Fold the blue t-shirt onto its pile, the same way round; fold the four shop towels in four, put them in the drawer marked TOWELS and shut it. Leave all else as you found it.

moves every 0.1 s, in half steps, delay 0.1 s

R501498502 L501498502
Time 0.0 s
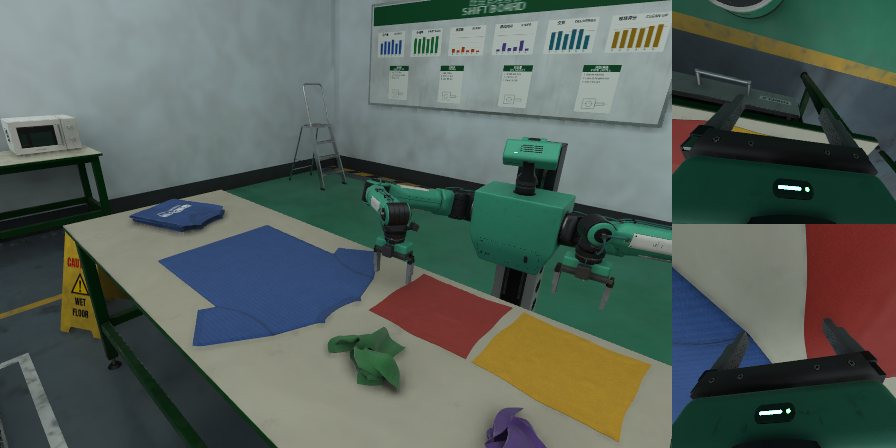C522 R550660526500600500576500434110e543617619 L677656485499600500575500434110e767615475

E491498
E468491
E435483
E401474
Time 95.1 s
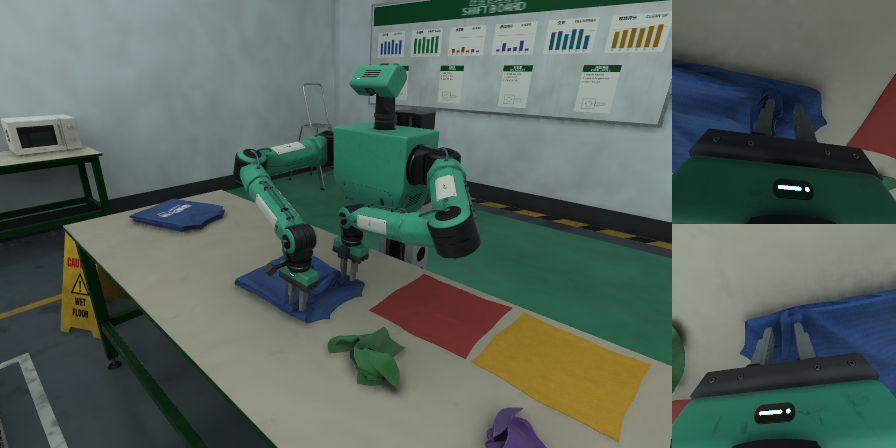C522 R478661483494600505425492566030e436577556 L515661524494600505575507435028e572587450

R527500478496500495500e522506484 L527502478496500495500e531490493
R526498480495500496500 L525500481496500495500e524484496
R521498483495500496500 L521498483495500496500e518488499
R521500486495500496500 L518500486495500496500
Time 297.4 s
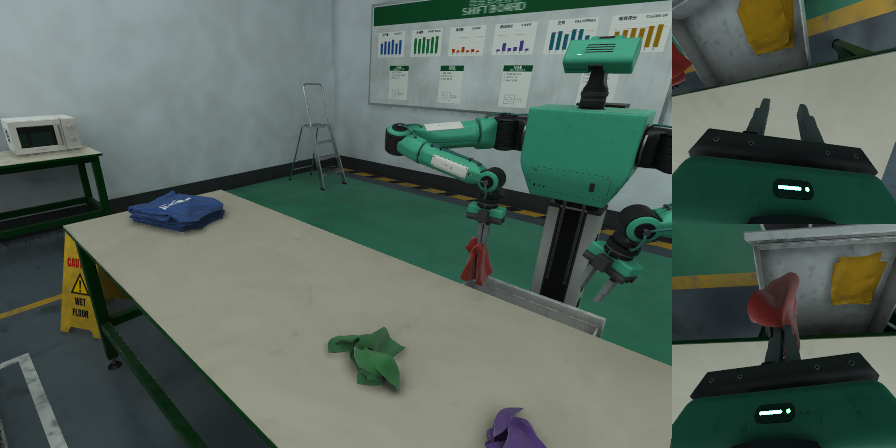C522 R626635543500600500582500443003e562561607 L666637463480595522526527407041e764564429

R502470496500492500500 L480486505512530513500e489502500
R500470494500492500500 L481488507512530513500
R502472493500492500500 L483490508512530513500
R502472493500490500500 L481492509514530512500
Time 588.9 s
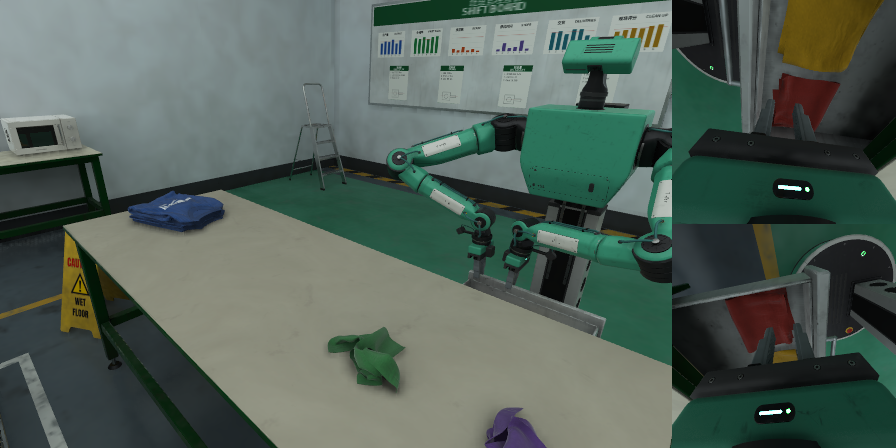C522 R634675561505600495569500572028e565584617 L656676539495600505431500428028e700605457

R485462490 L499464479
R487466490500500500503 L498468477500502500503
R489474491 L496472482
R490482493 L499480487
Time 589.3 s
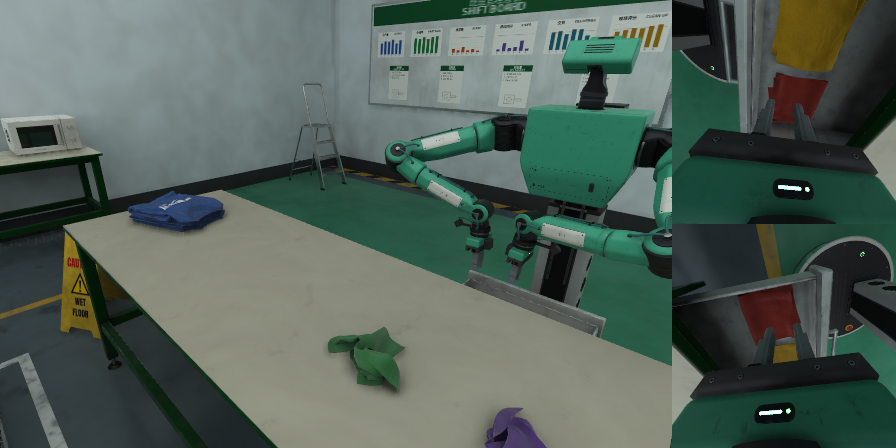C522 R631668559505600495569500572031e564579619 L655669535495600505430500428031e702600453

R496490496 L502490493
hold
hold
hold
hold
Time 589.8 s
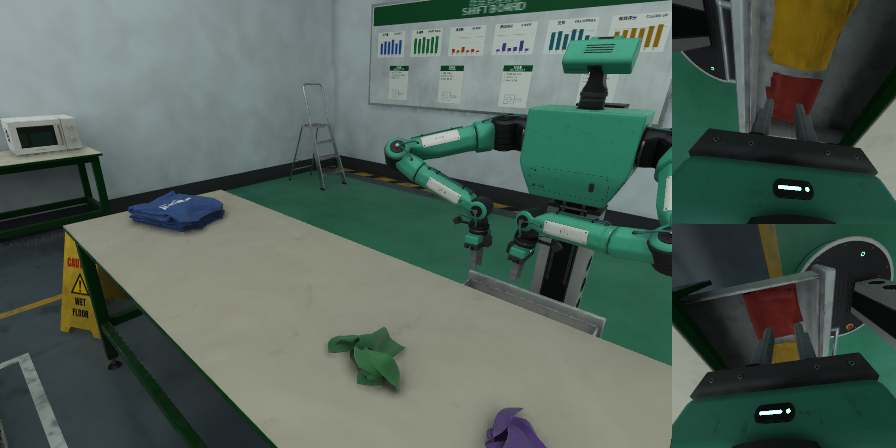C522 R630667558505600495569500572031e564578619 L655668534495600505430500428031e702599452

hold
R507506496503500500496 L513506490500500497496
R516514490504500502488 L526514481500500497489
R522526482506500503500 L539526471500500497500
R529534478507500504493 L545534466499500496492
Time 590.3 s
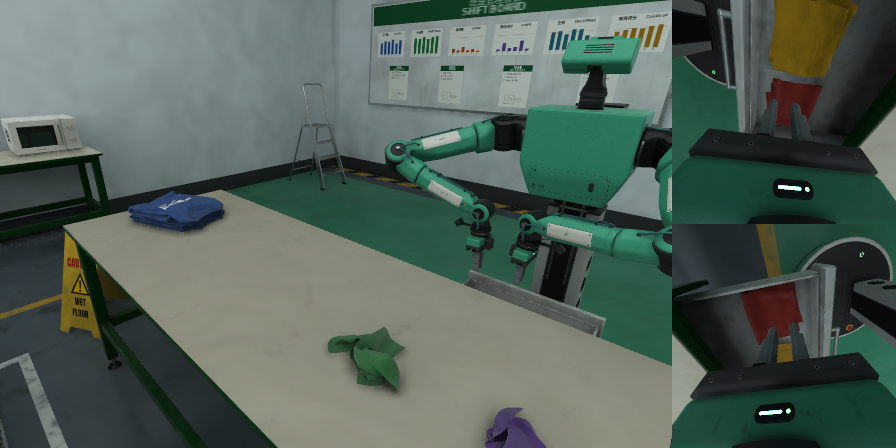C522 R632671556505600497569499572019e564581613 L659671530497600505430501428020e707600450

R527540479508500503500 L546540464500500494500
R524542482508500503496 L542544468500500494496
R520544486507500504500 L535546472499498496500e531506489
R516546488507500504494 L529546478499500496495
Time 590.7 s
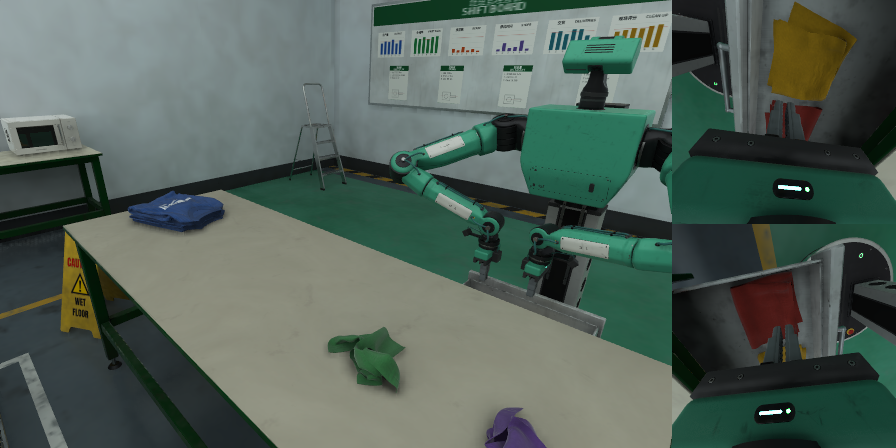C522 R638681552501600504570496572000e568589601 L669681523501600504431504428000e715602446

R511548492506500503500e516526462 L522548485500500494500
R510550496507500502500 L516552490500500494500
R506550497 L510554493
R504552499503500497500 L507556496501500499500
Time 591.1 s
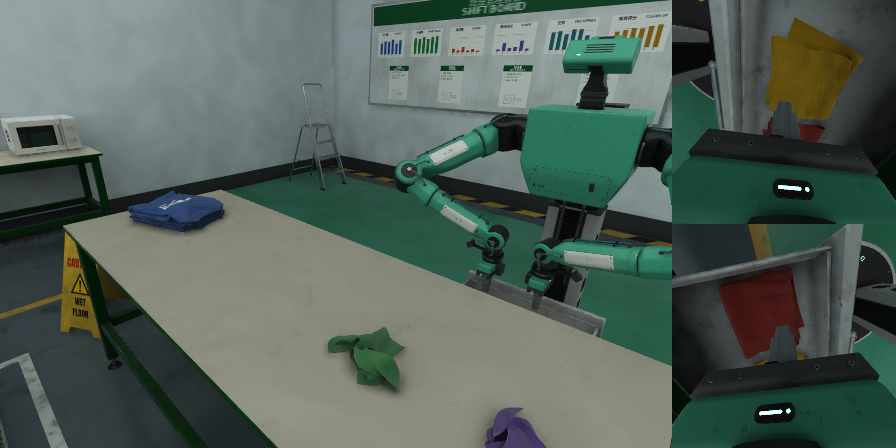C522 R639692550501600508570493571000e571595594 L671693520504600505431506428000e718606447

R504552499 L506554497503500497500
R503548500501500499500 L504550499
R503538500 L503540500501500499500
R503526500501500499500 L500528500
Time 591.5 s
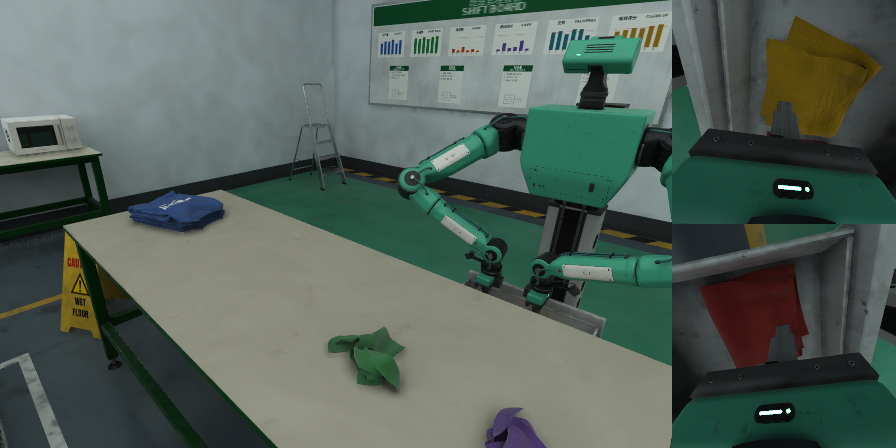C522 R640701550502600510570492571000e574601593 L672702520506600506431509428000e720611450

R501514501 L500514500
L501504501
hold
hold
hold
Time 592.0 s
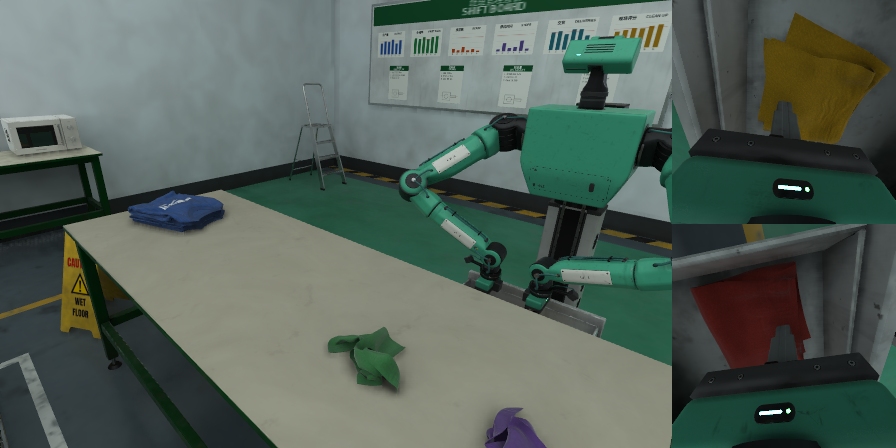C522 R640703550503599510569491571000e575602593 L672704520506600506431509428000e720612451

R500500500 L501502501
R503504500 L501506501
R503508500 L503508500
R501512501 L501510499
R501512501 L500510500
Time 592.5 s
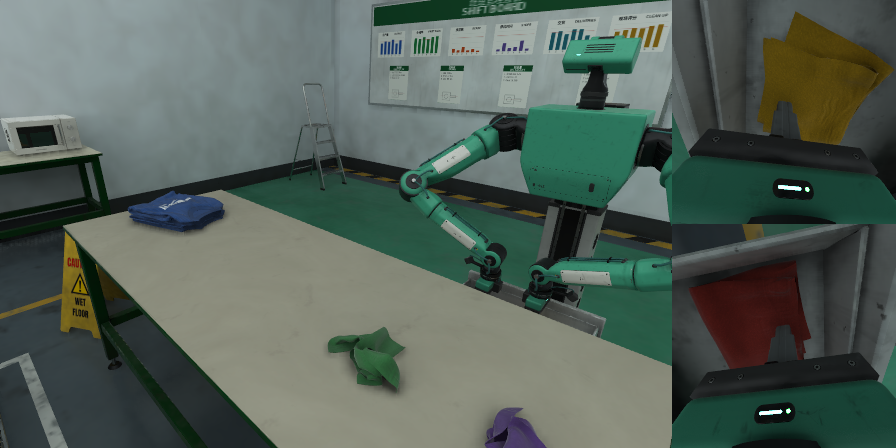C522 R639705550503599510570491571000e575603593 L672706520506600506431509428000e720613451

R501510501 L501510501
R503508500 L501506501
L501504501
R501502501 L501502501
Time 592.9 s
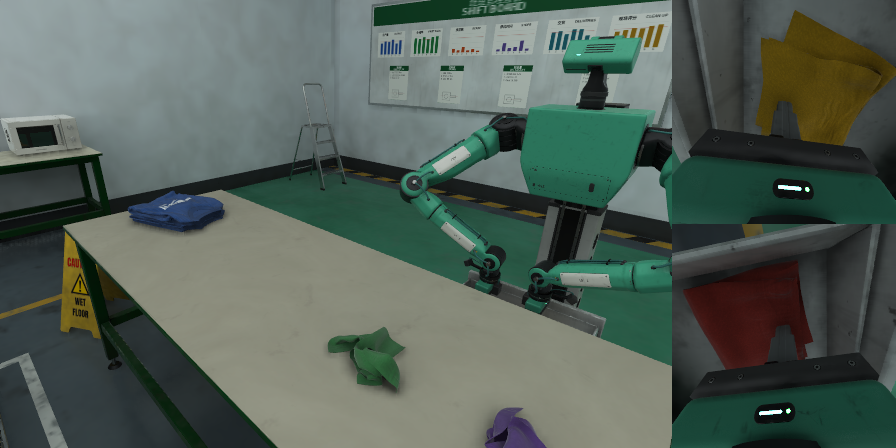C522 R640707550503599510570491571000e576604593 L672708520506600506431509428000e720614452

R500500500
hold
hold
R501500501 L503500500
R501502501 L501502501
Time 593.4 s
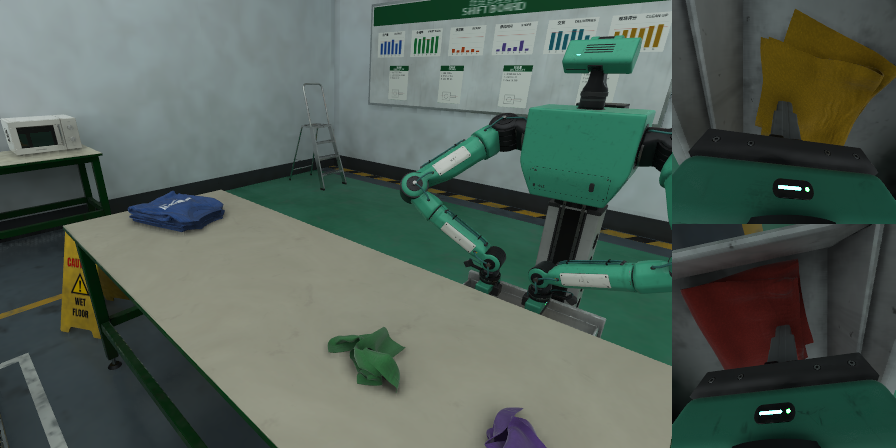C522 R640707550503599510570491571000e576604593 L672708520506600506431509428000e720614452

L501502501
hold
hold
R499500496497500503500 L497500494497500503500
R493500490494500506500e499496493 L492500491494500506500e493494498
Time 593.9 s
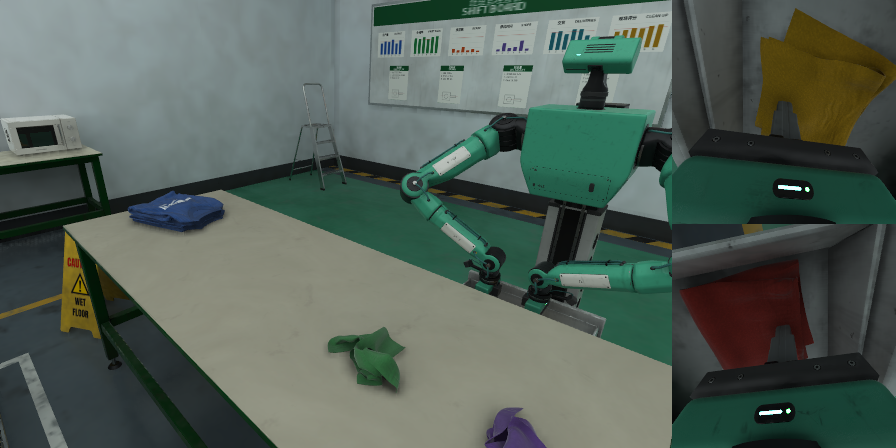C522 R639708550502600509570492571000e576605593 L672709520506600505431508428000e720614452

R486498486491500508500 L486500486491500508500
R481498480488498511500 L482498484490500510500
R479498478487500512500 L481498480488500511500
R479498478487500512500 L479498478487500512500
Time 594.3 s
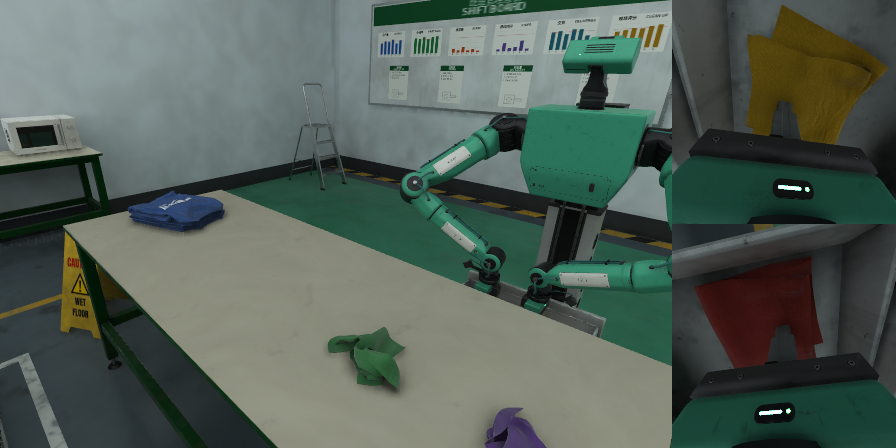C522 R636708546496600503569501572000e576604593 L669709517500600499431500428000e719613452

R479498478487500512500 L478498477487500512500
R479498478488500511500 L479498478488500514500
R481498480488500511500 L479498478488500511500
R482498481490500510500 L483498480490500510500
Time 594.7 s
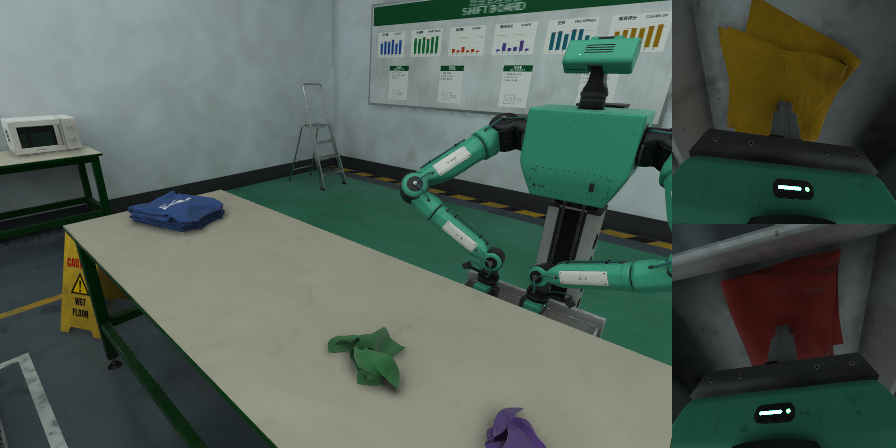C522 R631708541487599493569514571000e576605593 L664709511490599490431486429000e719613452

R486498486491500508500 L486498486491500508500
R490498490494500506500 L492498489494500506500
L496498496497500503500
R499498499499500501500
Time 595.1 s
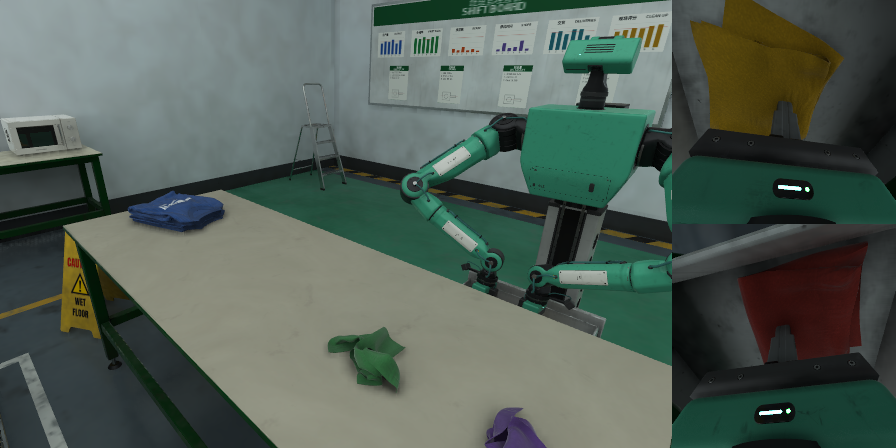C522 R629708539483598489568520570000e576605593 L661709509486598485432480430000e718613452

hold
hold
R510496507504500499500 L508496506503500497500
R517494515509500495500e497492491 L515494513506500494500
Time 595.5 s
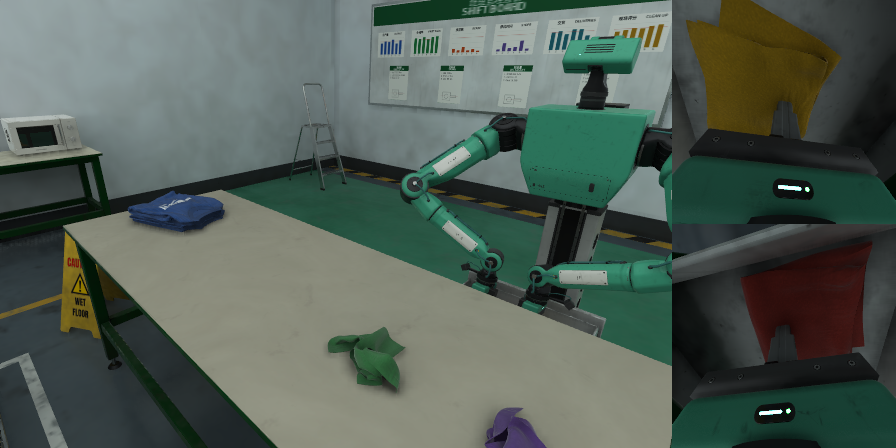C522 R629708539483598490568519570000e576605593 L662708509487598486432481429000e719613452

R522492520510500490500e496490493 L522492523510500490500e497492497
R526492527513500488500 L528492529514500486500
R529496530516500485500 L529494530516500485500
R529498530516500485500 L529498528516500485500
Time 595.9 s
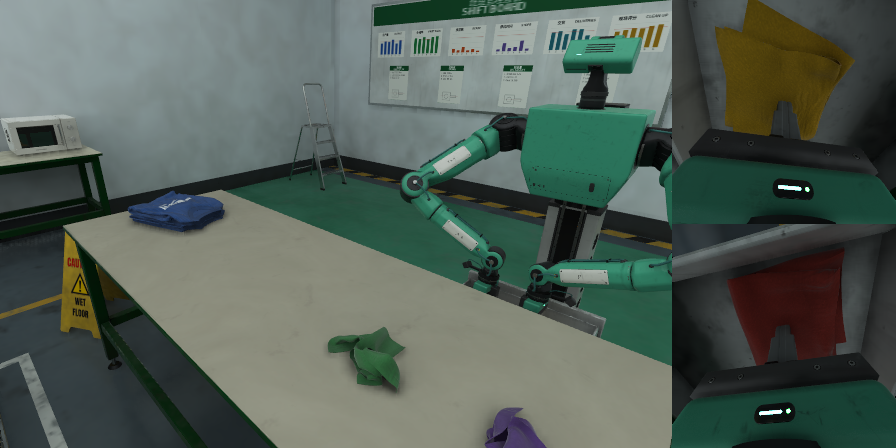C522 R634706544492600499569507572000e576603593 L667707515496600495431494428000e719612451

R526502527514500486500 L528502526514500486500
R525504523513500488500 L524504522513500488500
R519504517510500490500 L517504517510500490500
R512502513507500493500 L512504513507500493500
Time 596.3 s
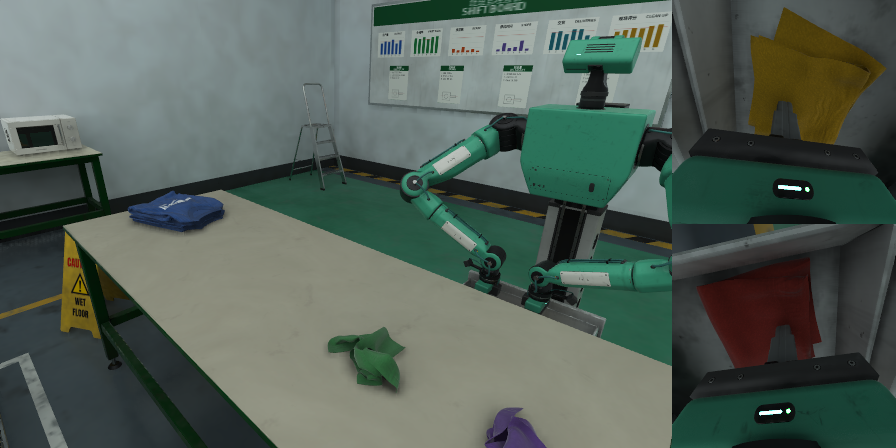C522 R639707549501600508569494572000e576604593 L671708519505600505431507428000e720613452

R507502507
hold
hold
hold
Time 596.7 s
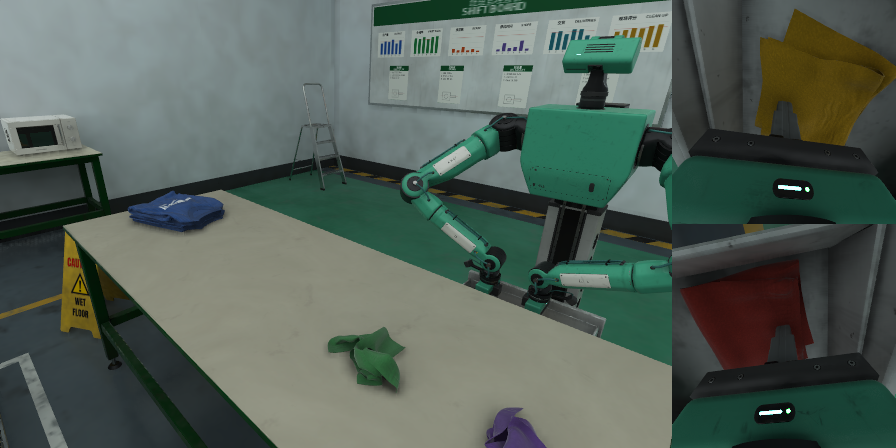C522 R639708550502599510569491572000e576604593 L672709520506600506431509428000e720613452

hold
hold
R500498500
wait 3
R501502501 L501502501
R501504501 L501504501
R501504501 L501504501
R500504500 L501504501
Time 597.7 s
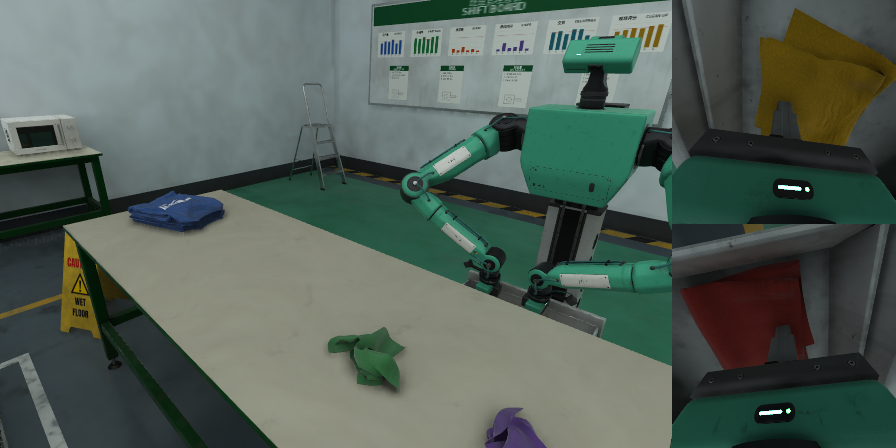C522 R639708550502599510569491572000e576605593 L672709520506600506431509428000e720614452

hold
R501500501
hold
hold
R501502501 L501502499
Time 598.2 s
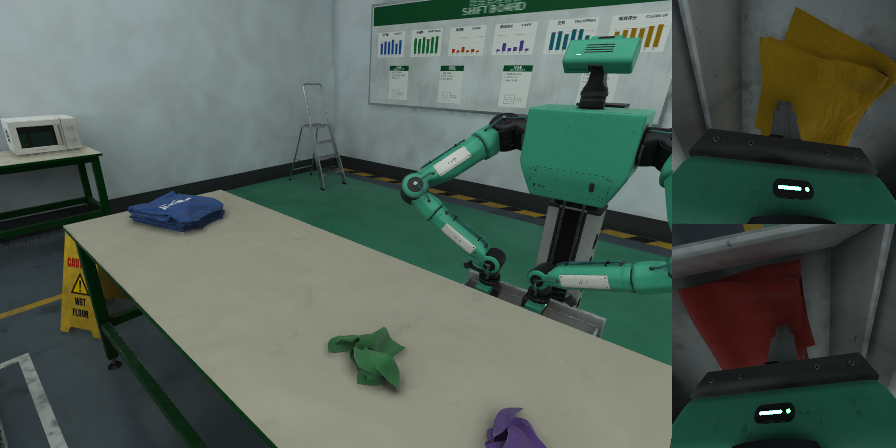C522 R639709550502599510569491572000e576605593 L672710520506600506431509428000e720614452

R501504501 L501504499
hold
L501500501
R501502501
hold
R500502500
R497502497499500501500 L497500497497500503500
